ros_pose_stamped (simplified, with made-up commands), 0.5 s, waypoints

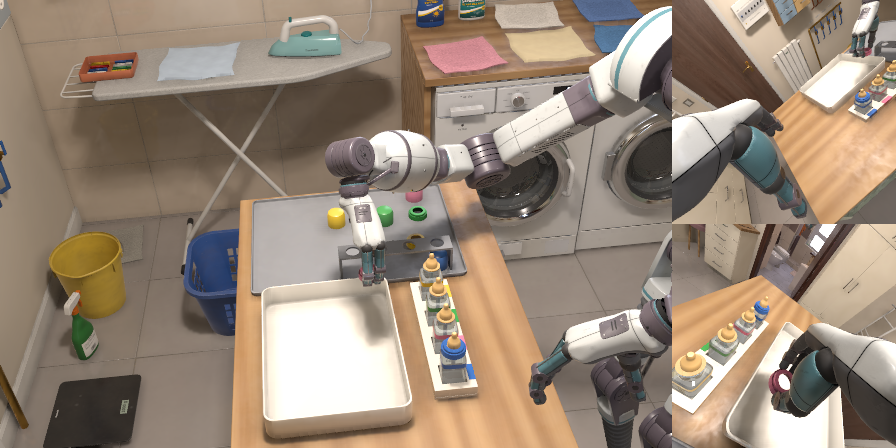R 689 -255 161, 1 -2 -100, 25 97 -2, 42, tips 21 26 153, 30 89 155, 5 88 154. L 599 353 352, 1 0 -100, -87 50 0, 119, tips 21 14 152, 30 -130 154, 6 -130 154. Base. Camera 1194 942 1268, -27 -75 -60, -92 38 -6
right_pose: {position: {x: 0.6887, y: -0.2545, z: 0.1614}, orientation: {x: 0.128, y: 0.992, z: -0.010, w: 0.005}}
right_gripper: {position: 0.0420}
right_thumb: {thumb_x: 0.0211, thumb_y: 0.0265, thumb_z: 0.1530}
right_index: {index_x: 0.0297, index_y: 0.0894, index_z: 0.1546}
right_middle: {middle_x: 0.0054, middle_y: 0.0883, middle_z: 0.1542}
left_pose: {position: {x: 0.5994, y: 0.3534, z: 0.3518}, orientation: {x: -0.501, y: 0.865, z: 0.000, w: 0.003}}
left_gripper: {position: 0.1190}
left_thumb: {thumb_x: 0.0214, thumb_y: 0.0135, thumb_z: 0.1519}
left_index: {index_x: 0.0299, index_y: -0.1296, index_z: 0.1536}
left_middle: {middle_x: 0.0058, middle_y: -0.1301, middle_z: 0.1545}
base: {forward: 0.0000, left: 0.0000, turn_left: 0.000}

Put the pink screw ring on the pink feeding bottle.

right_pose: {position: {x: 0.6013, y: -0.1113, z: 0.1912}, orientation: {x: 0.009, y: 1.000, z: -0.009, w: -0.001}}
right_gripper: {position: 0.0272}
right_thumb: {thumb_x: 0.0225, thumb_y: 0.0433, thumb_z: 0.1498}
right_index: {index_x: 0.0293, index_y: 0.0774, index_z: 0.1524}
right_middle: {middle_x: 0.0059, middle_y: 0.0840, middle_z: 0.1530}
left_pose: {position: {x: 0.5993, y: 0.3534, z: 0.3519}, orientation: {x: -0.501, y: 0.865, z: 0.000, w: 0.004}}
base: {forward: 0.0000, left: 0.0001, turn_left: 0.000}
